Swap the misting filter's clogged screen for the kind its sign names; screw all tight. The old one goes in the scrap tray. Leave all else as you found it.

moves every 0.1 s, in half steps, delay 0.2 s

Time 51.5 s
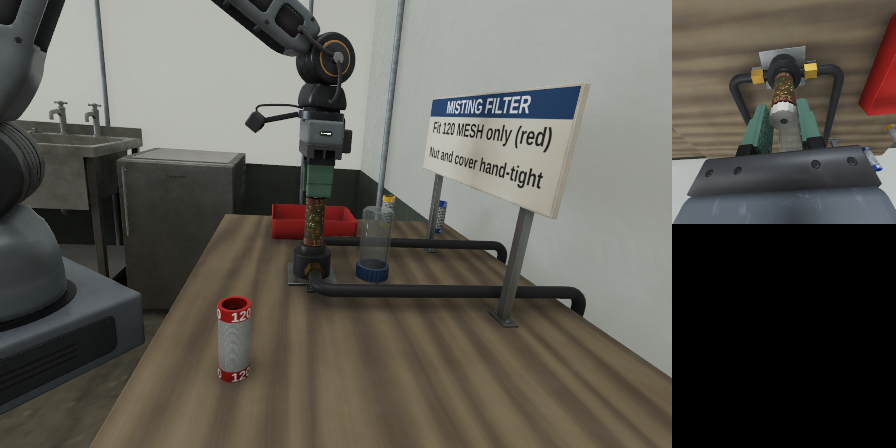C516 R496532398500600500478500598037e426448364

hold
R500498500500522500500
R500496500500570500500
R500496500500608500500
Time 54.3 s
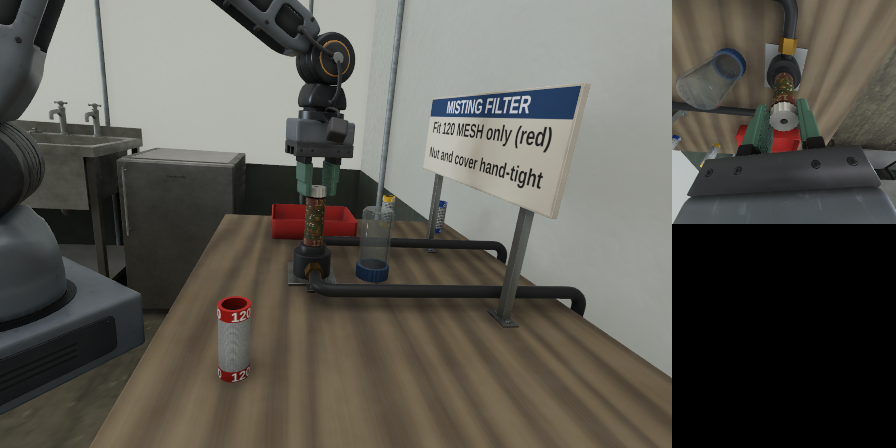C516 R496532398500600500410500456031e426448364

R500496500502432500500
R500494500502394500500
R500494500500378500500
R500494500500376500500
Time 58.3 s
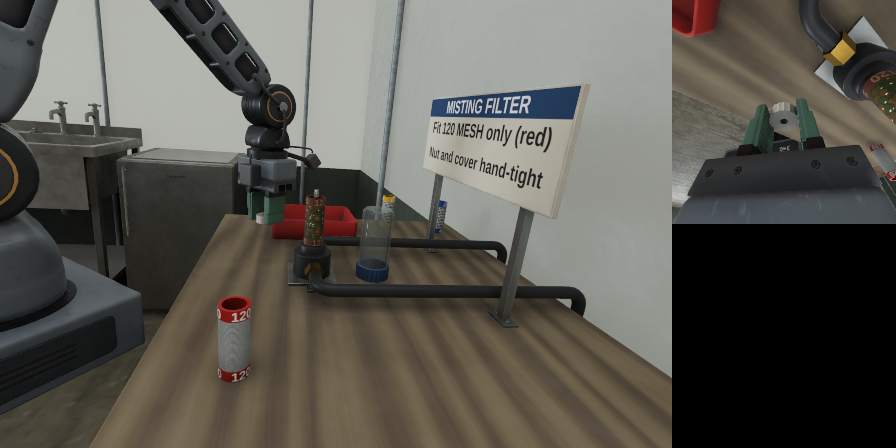C516 R472551413500600499573500431031e422448369

R500550500502562500500
R500536500502534500500
R500526500500514500500
R500516500
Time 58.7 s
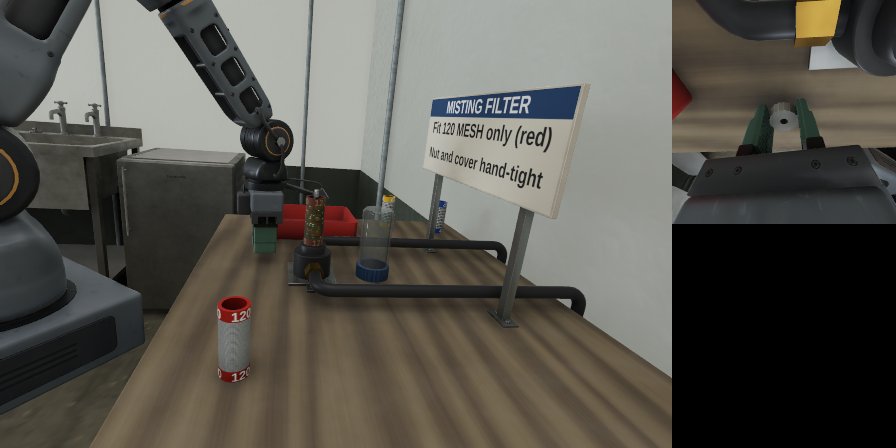C516 R472565413500600500523500403031e429452375

R500510500
R500506500
hold
hold
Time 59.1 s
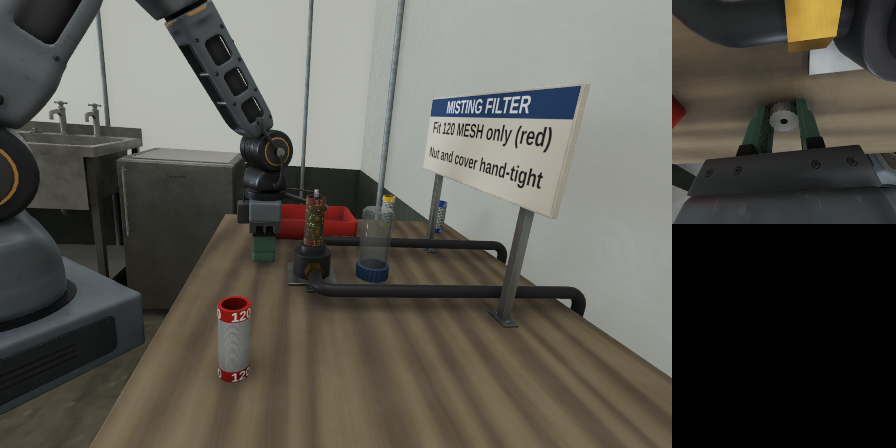C516 R472567413500600500521500402031e430453377

R500500500500500500515
hold
hold
hold
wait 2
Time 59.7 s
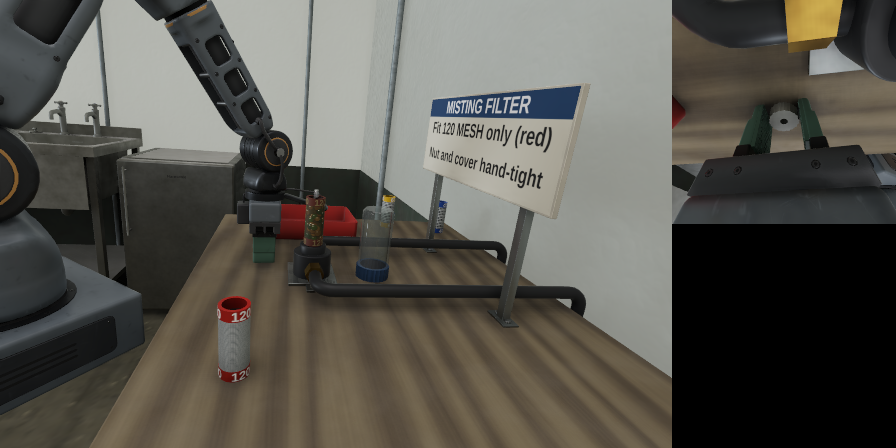C516 R472567413500600500521500402044e430453377

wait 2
R500476500
R502446500500496500503
R504412498500492500500
R508390495500490500500
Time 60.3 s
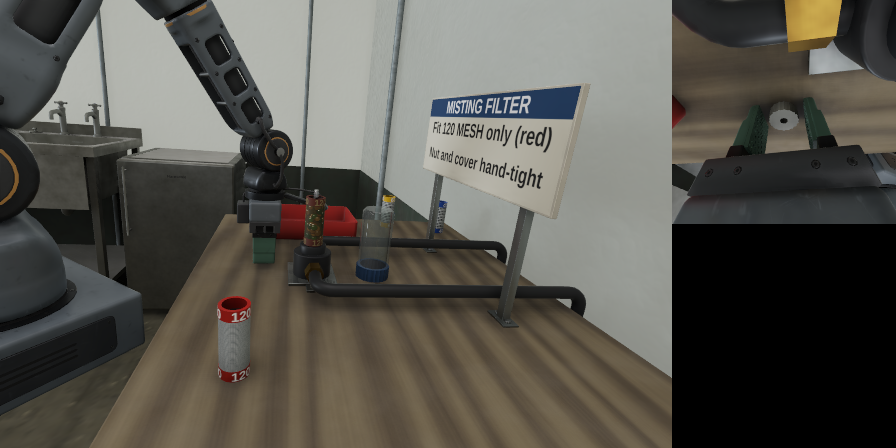C516 R472564413500600500522500402046e428451374

R517378490500488500500
R530378483500486500500
R549390469500486502500
R566408457500486502500
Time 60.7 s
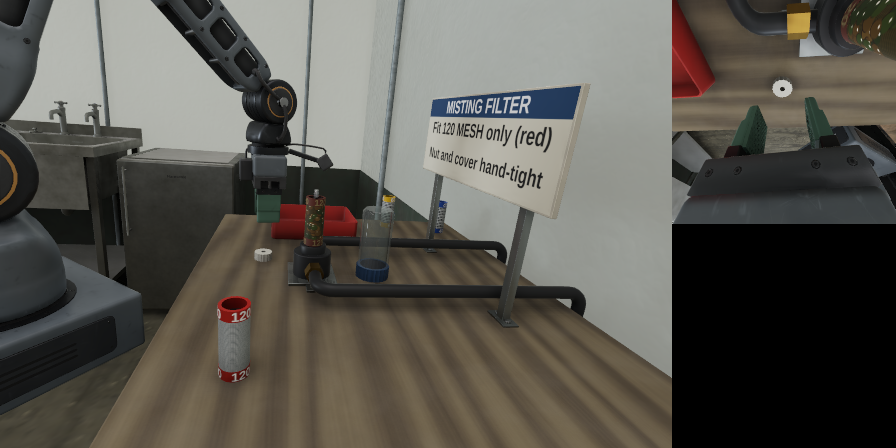C516 R475541412501600500529500404049e418446365

R581442449498486500500
R583478449498488500500
R562526461500490500500
R536560476500490500500
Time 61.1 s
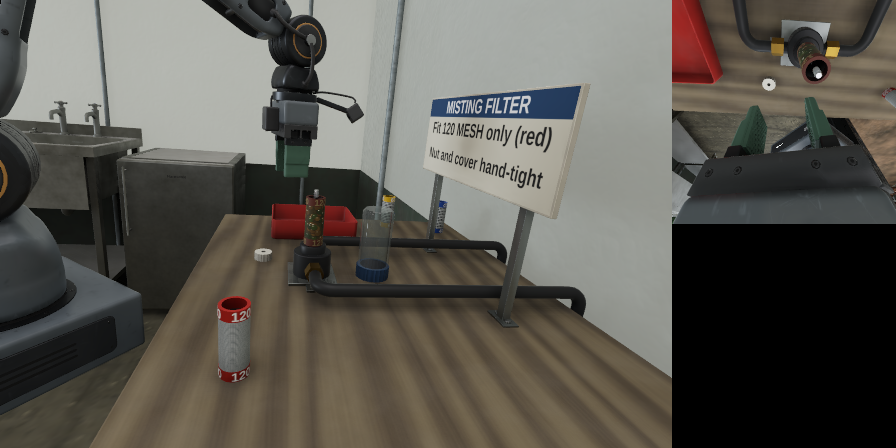C516 R489524403500600500539500408049e421447363

R515566490
R506556497
R500538500500498498500
R498524500500498498480
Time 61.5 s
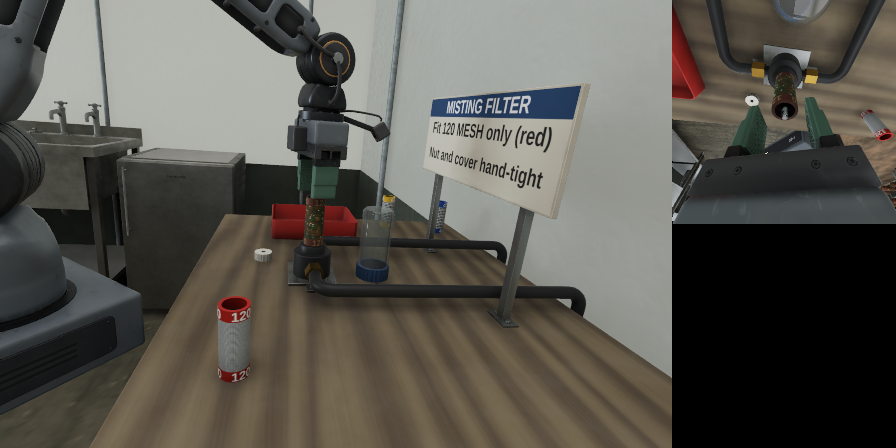C516 R496535399499600500544500410049e428449365

hold
hold
R500500500
hold
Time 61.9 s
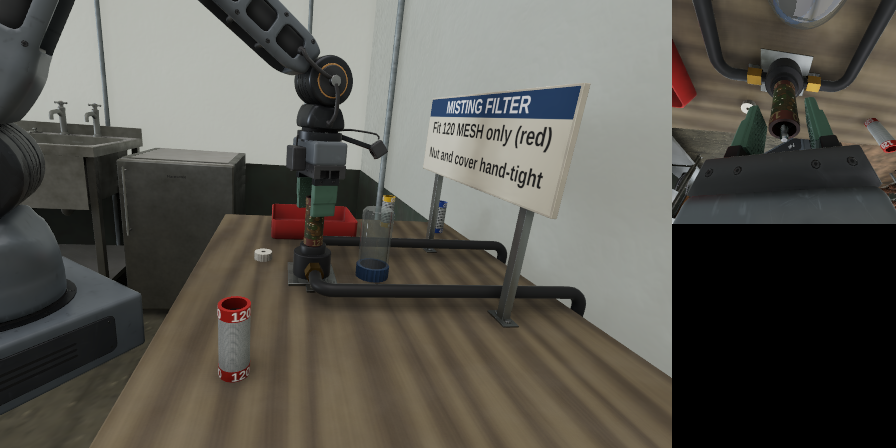C516 R495539398500600500544500410044e428449365

hold
R500500500500500500497
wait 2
R500476500
R500448500
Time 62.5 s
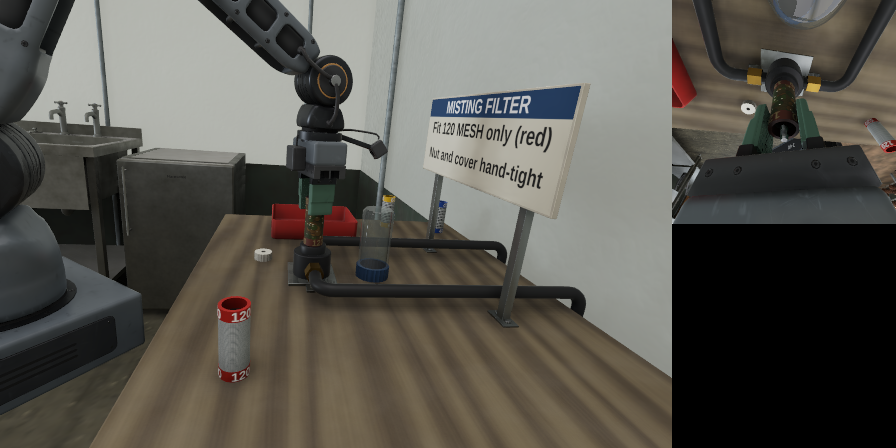C516 R495539398500600500544500410031e428449365

R502414500500494500500
R500394502500488500500
R501388506500484500500
R498400516500484500500
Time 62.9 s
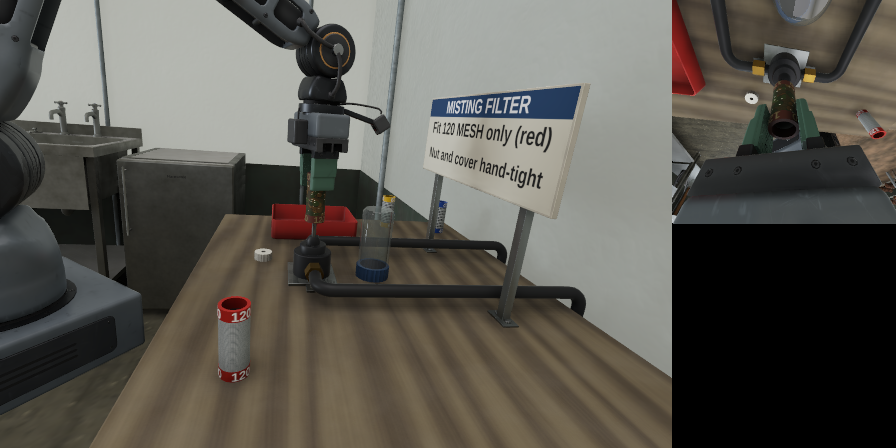C516 R496523399500600500548500412031e423447363

R499438542500486502500
R496478573500486502500
R494518597498486500500
R494542609500484500500
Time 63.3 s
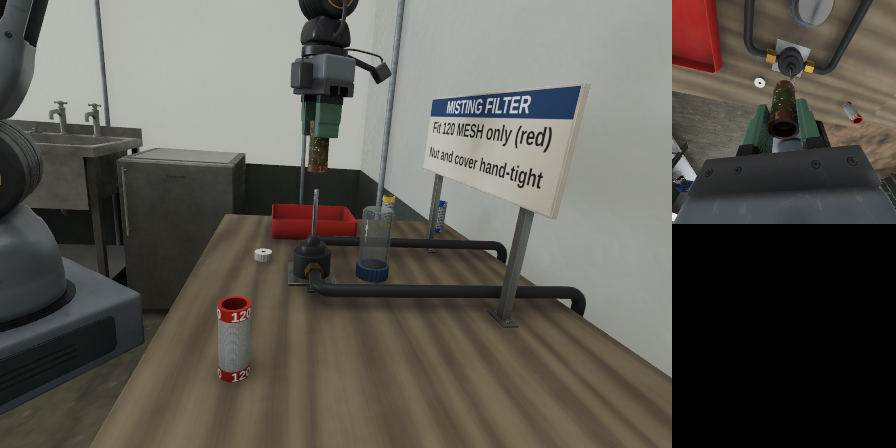C516 R495509407500600500557500418031e423447364

R492556614500482500500
R492562614500482500500
R494564611502482500500
R494564609502482500500
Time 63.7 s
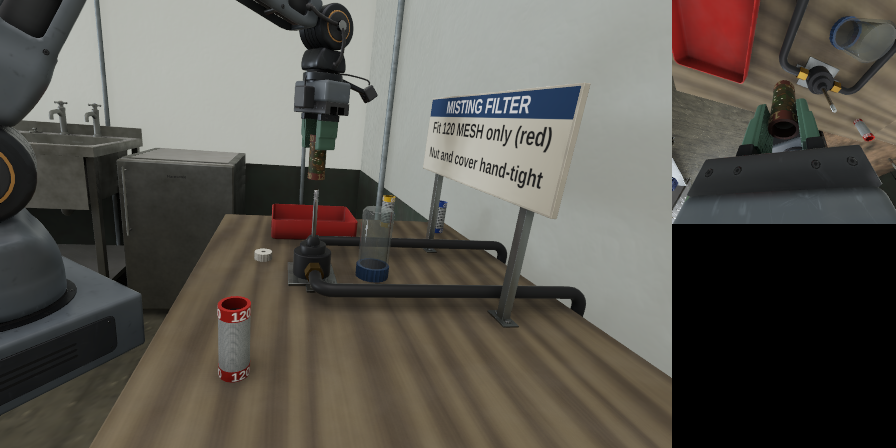C516 R493519430500600499567499426031e430453376

R493562605502484500500
R493558599502486500500
R496544577502490500500
R498532553500492500500
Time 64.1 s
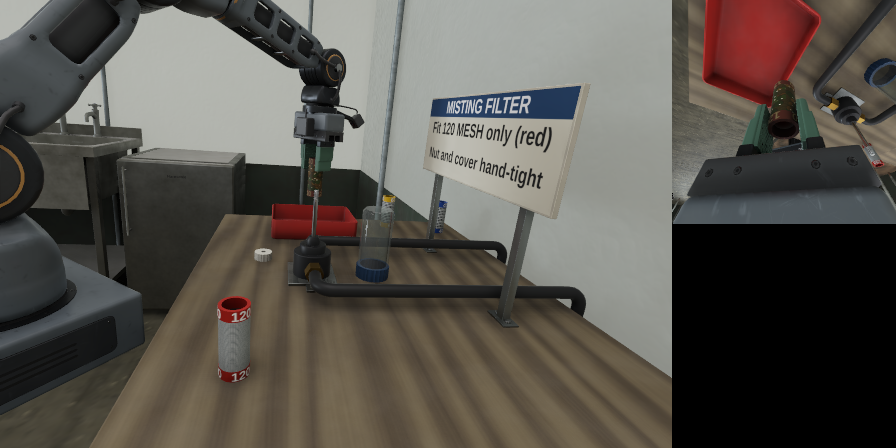C516 R492532452500600500575500434031e437463390

R497520532
R498514522
R500506514
R501504508502500500500
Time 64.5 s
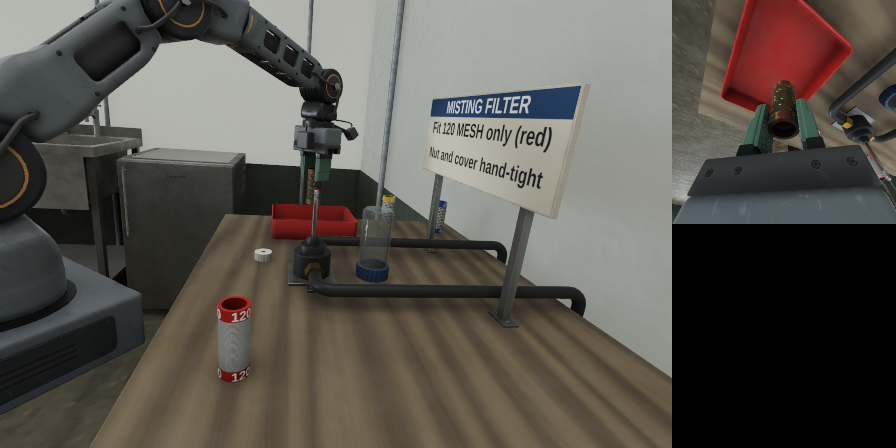C516 R491537460500600499577500437031e439468396

R500502504
hold
hold
hold
